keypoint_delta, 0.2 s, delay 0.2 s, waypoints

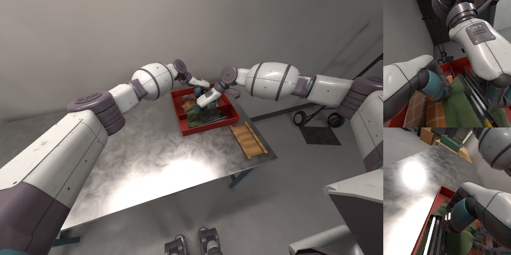R 72 595 505, -2 100 -7, -98 -3 -20, 19, tips 22 30 154, 22 86 155, 8 54 93. L 83 592 620, 22 94 -26, -93 13 -33, 0, tips 20 -48 151, 25 -66 153, 8 -56 79. Base. Head -14 55. Camera 673, 0 81 58, 100 0 0

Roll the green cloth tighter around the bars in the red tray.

R526506500494498477502498483t500500500i500500500m500500500 L501500499499500501500500501t505472488i505526488m500500500 B500500500 E501500
